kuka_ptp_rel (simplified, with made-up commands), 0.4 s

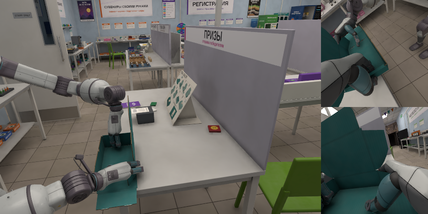R joints 32 29 -23 97 55 -28 31, 737 -102 808, 23 78 -59, 97 -14 20, 78, tips 25 10 153, 29 108 155, 6 109 155. L joints 71 34 -59 91 67 -86 -44, 683 136 824, 1 40 -91, 1 91 40, 12, tips 28 -62 142, 31 -97 156, 6 -93 154. Torso joints 494. Base. Camera 792 -832 1400, 13 91 -39, 99 -16 -3

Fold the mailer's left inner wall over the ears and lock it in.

R: PTP_REL {A1 -0.01, A2 0.04, A3 0.02, A4 0.02, A5 0.06, A6 0.00, A7 -0.02}
R: GRIP(76.7)
R: SET_thumb({thumb_x -2.3, thumb_y -0.4, thumb_z -0.3})
L: PTP_REL {A1 0.02, A2 -0.03, A3 0.04, A4 0.02, A5 -0.01, A6 -0.08, A7 0.03}
L: GRIP(34.3)
L: SET_thumb({thumb_x -7.5, thumb_y 38.3, thumb_z 20.0})
L: SET_index({index_x -1.0, index_y -11.1, index_z -0.9})
L: SET_middle({middle_x 0.2, middle_y -19.1, middle_z 1.4})
SET_base({forward 0.0, left -0.1, turn_left -0.04})
